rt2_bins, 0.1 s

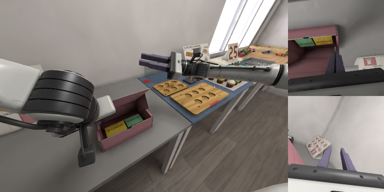R 573 -150 315, 43 89 15, 82 -45 35, 35. L 426 78 145, 55 12 -82, -26 96 -3, 2. Base. Camera 153 -26 439, 77 -24 -60, -29 -96 0

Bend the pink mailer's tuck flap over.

0 110 126 115 118 111 154 186 128 128 128 128 128 128 255 128 128 128
